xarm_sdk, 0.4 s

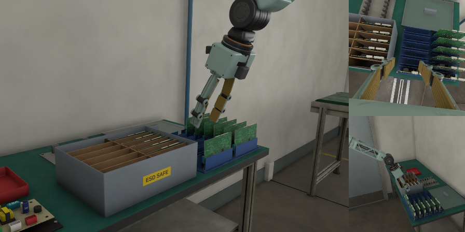R 1065 -3 919, 38 2 -93, 2 -100 -1, 86. Base. Camera 464 761 1160, 68 -70 -24, -71 -70 2
arm.set_servo_cartesian([1064.9, -3.1, 919.1, -179.5, -22.3, 1.2])
arm.set_gripper_position(418)
base.move(0.0, 0.0, 0.0)

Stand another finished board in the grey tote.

arm.set_servo_cartesian([1053.9, -69.0, 906.3, -180.0, -20.1, 0.9])
base.move(0.1, -0.1, 0.0)
